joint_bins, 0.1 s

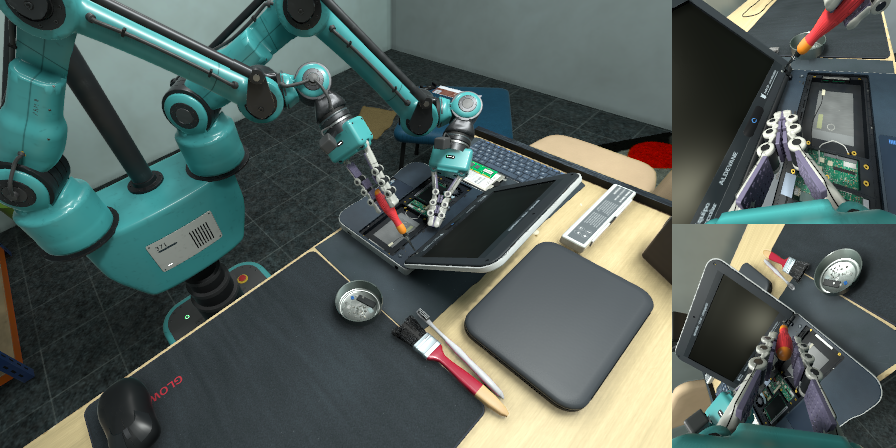R joints -59 39 128 -39 69 -46, 510 321 144, 69 0 -72, -67 -38 -64, 20. L joints 44 59 138 54 106 78, 565 421 51, 34 -75 -57, -91 -41 0, 0. Torso joints 162. Camera 876 -50 620, -58 40 -71, 65 75 -11

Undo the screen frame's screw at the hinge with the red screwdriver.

128 128 128 127 128 170 0 128 128 128 128 128 128 0 128
